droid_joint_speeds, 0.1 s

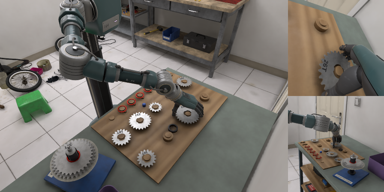R joints 80 45 -100 81 86 -34 -2, 639 -151 27, 1 0 -100, 78 62 1, 96, tips 17 -3 125, 23 125 114, 5 113 125, -12 113 120, -28 104 102. Torso joints 714. Base. Camera 815 -720 653, -42 61 -67, 84 55 -4

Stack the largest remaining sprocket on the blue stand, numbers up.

[0.13, 0.49, 0.15, 0.36, 0.28, -0.26, -0.40, 0.04, 0.000, 0.000, 0.000, 0.000, 0.000, 0.000, 0.000, 0.000, 0.000, 0.000, 0.000, 0.000, 0.000, 0.000, 0.000, 0.000, 0.000, 0.000, 0.00]
